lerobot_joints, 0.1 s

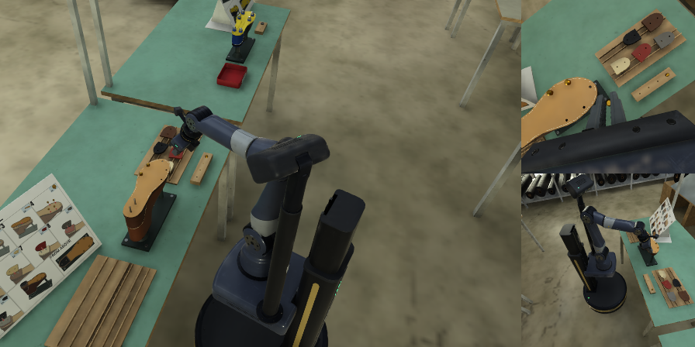R joints 13 0 96 4 57 -9, 457 -76 230, 47 -5 -88, -8 -100 1, 11. Torso joints 369. Base. Camera -262 831 1318, 28 -64 -72, -88 -48 8
{"j1.pos": 12.6, "j2.pos": -0.3, "j3.pos": 95.7, "j4.pos": 3.7, "j5.pos": 56.6, "j6.pos": -9.1, "grip.pos": 10, "t1.pos": 369.3, "forward.pos": 0.0, "left.pos": 0.0, "turn_left.pos": 0.0}

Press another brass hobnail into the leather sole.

{"j1.pos": 4.6, "j2.pos": -1.6, "j3.pos": 96.1, "j4.pos": 2.4, "j5.pos": 57.9, "j6.pos": -6.1, "grip.pos": 0, "t1.pos": 369.3, "forward.pos": 0.1, "left.pos": -0.1, "turn_left.pos": 0.0}
